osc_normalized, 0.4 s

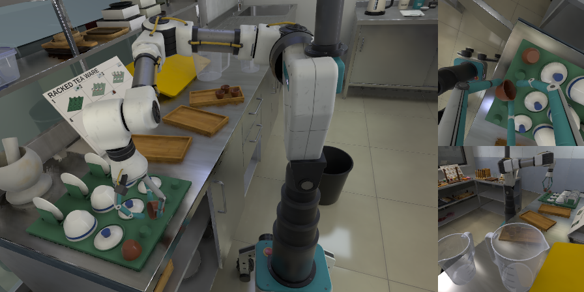R 428 174 931, -4 -3 -100, 95 -32 -3, 42, tips 0 -30 199, 18 10 198, -27 16 199. Base. Camera 147 618 1475, 13 -80 -59, -99 -10 -9

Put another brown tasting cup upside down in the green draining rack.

[0.007, 0.001, -0.091, -0.010, 0.009, -0.001, 0.69, 0.000, 0.000, 0.000, 0.000, 0.000, 0.000, 0.000, 0.000, 0.000, 0.000, -0.002, 0.000]
